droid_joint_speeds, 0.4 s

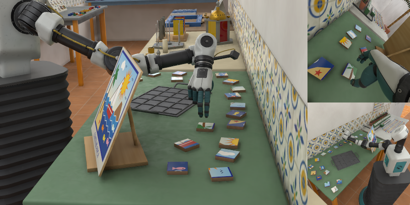R joints 50 41 46 -8 -110 104, 394 -676 869, 0 0 -100, -77 -64 0, 64, tips 15 7 124, 24 86 126, 6 87 125, -10 40 66, -21 39 59. Torso joints 284. Base. Camera -533 -1689 1341, 55 78 -31, 81 -59 -4

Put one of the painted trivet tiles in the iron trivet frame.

[-0.06, -0.02, -0.08, 0.03, 0.13, 0.08, 0.33, 0.000, 0.000, 0.000, 0.000, 0.000, 0.000, 0.000, 0.000, 0.000, 0.000, 0.000, 0.000, 0.000, 0.000, 0.000, 0.000, 0.000, 0.000, 0.000]
